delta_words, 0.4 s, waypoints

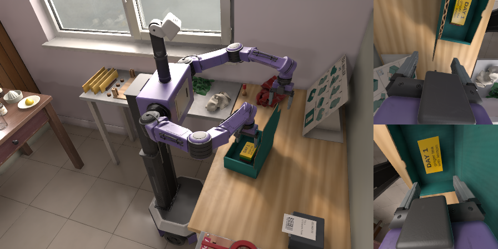R 194 1056 1015, 3 100 4, 86 -1 -51, 85. L 382 944 1160, -9 98 -15, -86 0 51, 85. Base. Camera 1219, -7 66 75, 99 11 0

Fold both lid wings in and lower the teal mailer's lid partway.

R left 41 up 92 near 114 tipaway 6 tipright 3 L up 1 tipaway 0 B500500500
